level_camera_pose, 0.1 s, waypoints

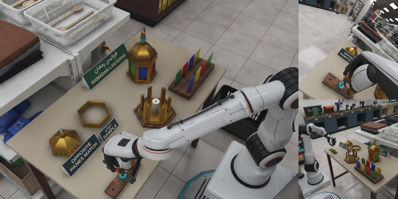R -70 953 490, -1 100 -1, -84 -1 54, 7, tips 22 52 176, 34 81 178, 9 80 178, -14 58 83, -30 58 75. Base. Camera 1059, 4 75 66, 100 -5 0
R483738372499600499416499554007t500500500i500500500m500500500r500500500l500500500 B500500500

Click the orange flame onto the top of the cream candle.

R488731383500600499416500555000t501514496i499493498m500493497r499501498l500501498
